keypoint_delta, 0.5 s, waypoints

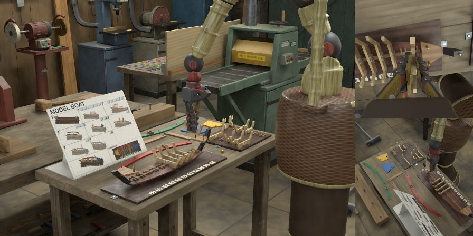R 67 686 2107, 0 100 1, 72 -1 69, 7. Camera 828, 0 29 96, 100 0 0

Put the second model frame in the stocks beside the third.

R482568471506499501492500494
